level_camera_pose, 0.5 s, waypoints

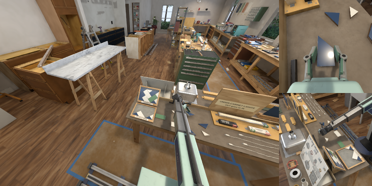R 541 845 625, 64 65 -41, -56 3 -83, 52. Base. Camera 1685, 0 66 75, 100 0 0
R635711406564565459444503417052 B500500500

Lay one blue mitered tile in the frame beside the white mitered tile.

R610699409542586471417524449042
